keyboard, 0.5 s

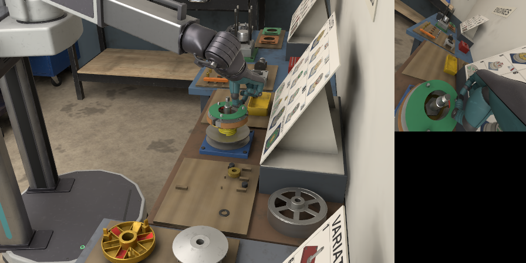R 109 532 1068, 2 100 1, 61 -3 79, 0, tips 18 35 104, 19 60 104, 7 33 70, -8 28 65, -17 31 56. Base. Camera 660, -2 50 87, 100 4 0

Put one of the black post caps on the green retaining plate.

> d1 f5 w2
